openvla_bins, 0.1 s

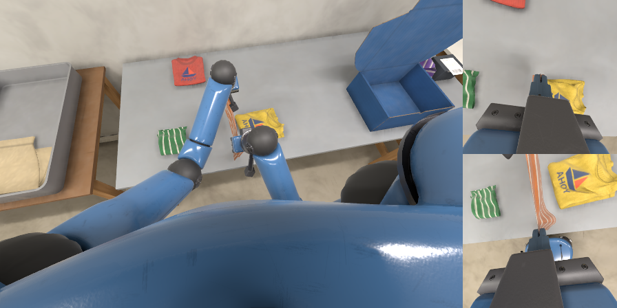R 31 -36 679, -20 -2 98, 97 -15 20, 2. L -23 -253 776, 0 -7 100, 98 -20 -1, 2. Base. Camera 1594, 0 -40 -92

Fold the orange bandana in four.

128 131 131 126 130 127 9 129 131 130 126 130 127 10 128 128 128
